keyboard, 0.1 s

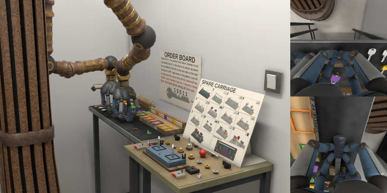R -108 574 1962, 5 100 3, -97 4 24, 36, tips 0 -31 176, 27 7 176, 4 25 176, -24 -7 175. L -193 563 2048, 1 100 0, -95 1 30, 10, tips 0 10 179, 11 -1 179, 0 -20 179, -21 1 179. Base. Camera 598, 0 23 97, 100 0 0

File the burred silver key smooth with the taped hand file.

R> d6 s10 x15 L> x10
